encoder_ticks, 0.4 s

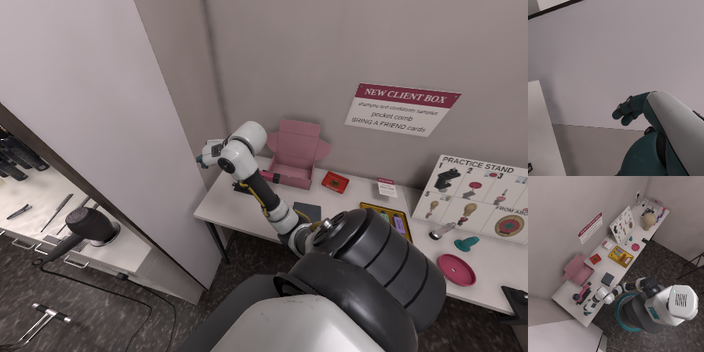R joints 18 19 134 26 -97 -45, 475 -272 320, 47 -36 -80, 63 78 2, 80, tips 15 -1 124, 24 94 126, 6 94 125, -10 41 66, -22 39 60. Torso joints 455. Base. Head -45 47. Camera 47 -61 738, 48 -48 -73, -71 -71 0
2248,2260,3569,2341,946,1541,80,15,-1,124,24,94,126,6,94,125,-10,41,66,-22,39,60,455,0,0,2048,1535,2580

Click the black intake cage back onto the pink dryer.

2250,2251,3568,2335,943,1535,80,14,-2,125,24,94,126,6,94,125,-10,41,66,-22,40,60,455,0,0,2048,1536,2579
